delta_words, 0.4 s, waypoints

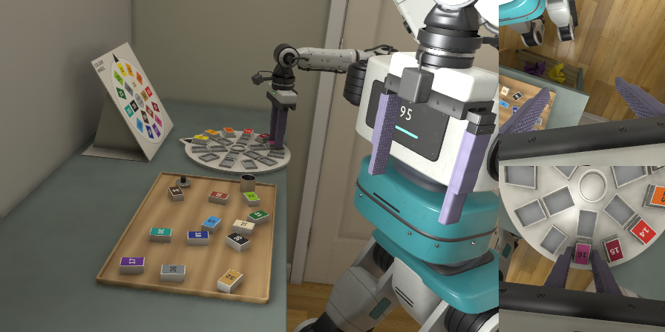R 124 516 1333, 0 100 0, -28 0 96, 37. L 237 266 554, 0 100 0, 41 0 -91, 128. Base. Camera 551, 3 41 91, 100 -8 0

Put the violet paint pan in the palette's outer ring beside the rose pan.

R left 19 up 34 near 41 tipnear 1 L right 0 B500500500
